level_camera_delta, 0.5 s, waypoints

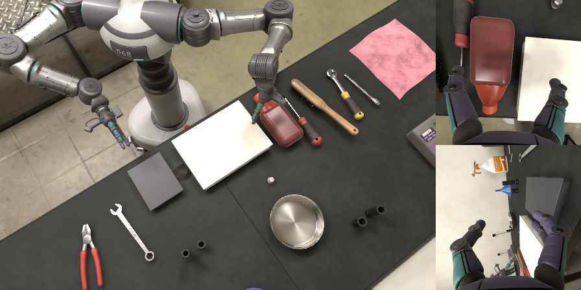R -262 840 321, 56 20 -81, -11 98 17, 60, tips 0 -36 96, 8 35 97, -8 35 97. L 154 869 426, 21 93 -31, -83 0 -55, 83, tips 0 58 91, 8 -58 92, -8 -57 92. Camera 965, 0 94 35, 100 0 0

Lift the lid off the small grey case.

R509532500500501501500t500499500i500500500m500500500 L466504473495510502500t500491505i500514504m500509505
